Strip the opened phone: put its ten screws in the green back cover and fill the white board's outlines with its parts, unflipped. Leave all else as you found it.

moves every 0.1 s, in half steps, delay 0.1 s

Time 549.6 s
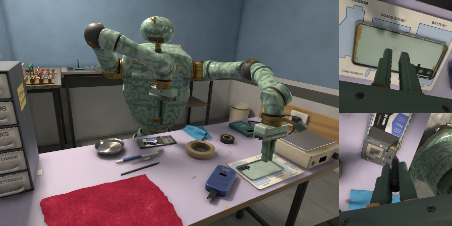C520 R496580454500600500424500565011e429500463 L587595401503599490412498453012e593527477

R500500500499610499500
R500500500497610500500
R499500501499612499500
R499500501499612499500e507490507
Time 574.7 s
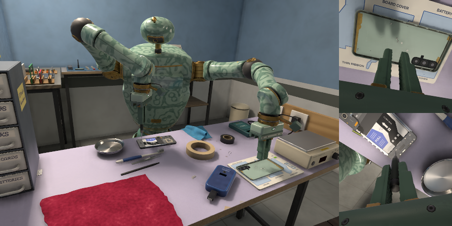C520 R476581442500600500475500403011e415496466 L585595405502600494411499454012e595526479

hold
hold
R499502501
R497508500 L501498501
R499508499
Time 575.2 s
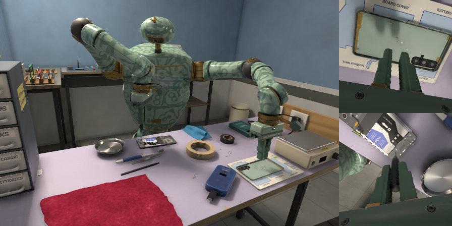C520 R476582442500600500475500403011e415496466 L585595405502600494411499454012e595526479

R499506499
hold
hold
hold
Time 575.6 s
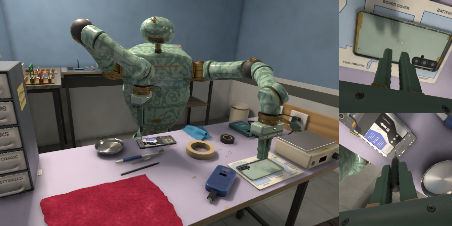C520 R476583441500600500475500403011e415497466 L585595405502600494411499454012e595526479

hold
R501496501
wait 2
R499502501
R499504501
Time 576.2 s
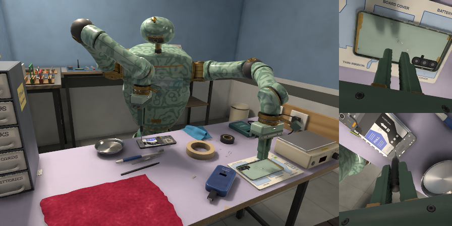C520 R476583441500600500475500403011e415497466 L585595405502600494411499454012e595526479

hold
hold
R501500501500484500500
R501502501500464500500
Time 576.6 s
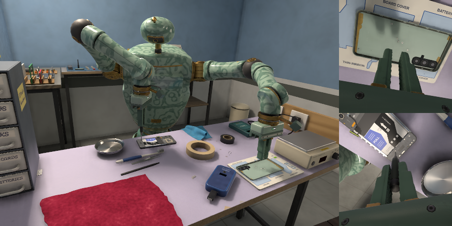C520 R476584441500600500476500403011e415497466 L585595405502600494411499454012e595526479

R500502500500444500500
R499500501500428500500
R500500500500410500500
R500502500501398501500
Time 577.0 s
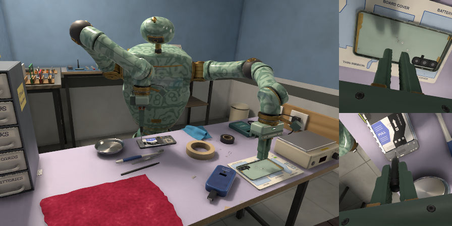C520 R476584441500600500523500403011e414498465 L585595405502600494411499454012e595526479

R500502500501394501500
R500500503500394500500
R500500503500394500500
R500500500501392501500
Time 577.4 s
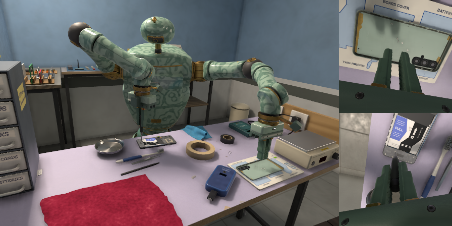C520 R476584441500600500586500448011e413500464 L585595405502600494411499454012e595526479

R500500500501394501500
R499500501501394501500e501502499
R499500501500394500500
R500500503501392501500
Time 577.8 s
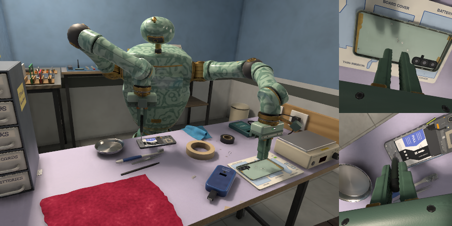C520 R476584441500600500596500526011e413502463 L585595405502600494411499454012e595526479

R500500503501394501500
R500500500501394501500
R500500500501392501500
R499500501500394500500
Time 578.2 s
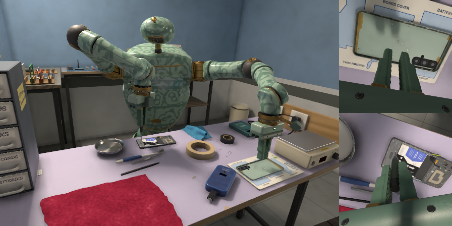C520 R476584441500600500547500588011e412503463 L585595405502600494411499454012e595526479

R499500501500394500500e499498501
R499500501501394501500
R500500500501394501500
R499500501501392501500
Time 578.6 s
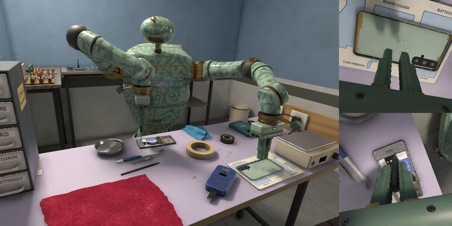C520 R476584441500600500469500595011e412503463 L585595405502600494411499454012e595526479

R499500501501392501500
R499500501501394501500
R500500500501394501500
R500500500501394501500
